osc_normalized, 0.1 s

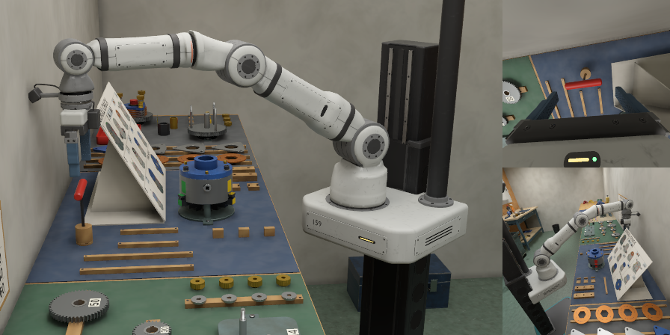R 726 -243 184, 0 0 -100, -68 -73 0, 110. Base. Camera 1477 1013 611, -68 -67 -29, -71 71 1

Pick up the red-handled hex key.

[0.006, 0.001, -0.031, -0.002, -0.004, 0.027, -1.00, 0.000, 0.000, 0.000]
